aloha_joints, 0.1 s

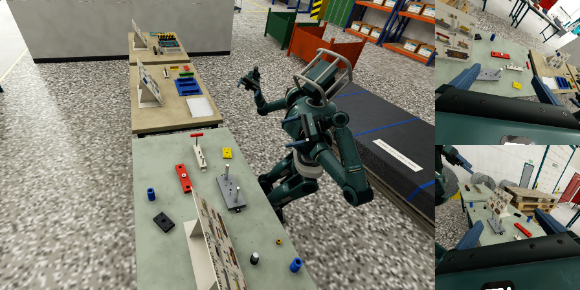R joints 41 27 3 121 -75 80 -42, 397 -114 396, 16 99 -7, 91 -12 41, 110. L joints 101 115 -20 141 -58 89 59, 218 337 445, 87 -3 -50, 15 -93 33, 110. Torso joints 419. Base. Camera 436 1154 1024, 7 -76 -65, -99 -14 6
[1.771, 2.008, -0.348, 2.454, -1.019, 1.550, 1.027, 1.00, 0.715, 0.466, 0.048, 2.108, -1.318, 1.391, -0.733, 1.00, 0.419, 0.000, 0.000, 0.000]

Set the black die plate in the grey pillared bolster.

[1.767, 2.006, -0.342, 2.454, -1.018, 1.551, 1.030, 1.00, 0.714, 0.466, 0.049, 2.107, -1.315, 1.392, -0.734, 1.00, 0.419, 0.047, -0.028, -0.025]
